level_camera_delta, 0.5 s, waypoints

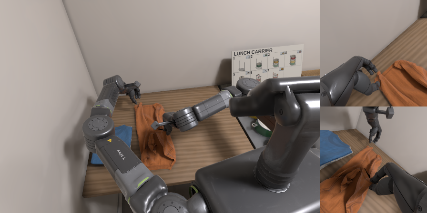R 5 657 519, -9 100 1, -28 -4 96, 0, tips 14 39 125, 22 48 125, 7 48 126, -10 43 56, -22 42 51. L -160 677 765, 19 98 0, -17 4 -98, 28, tips 15 -26 124, 24 -68 125, 6 -68 125, -9 -40 66, -21 -39 60. Base. Camera 764, -3 69 72, 100 4 0

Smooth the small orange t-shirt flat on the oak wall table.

R534504504502500493500t503525490i498490496m497489494r500500500l500500500 L500500500500500500499t500500500i500500500m500500500r500499499l500500500 B500500500
